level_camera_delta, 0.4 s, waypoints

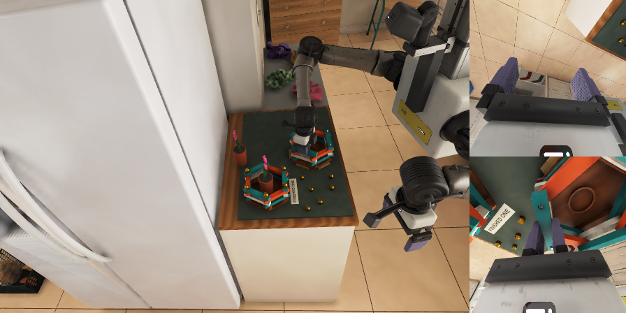R 150 929 901, 0 100 0, 55 0 84, 17. L 295 689 380, 0 100 0, -15 0 99, 94. Base. Camera 1036, -11 71 69, 99 15 0

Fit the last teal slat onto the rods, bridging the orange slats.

R500507500500499500494 B500500500
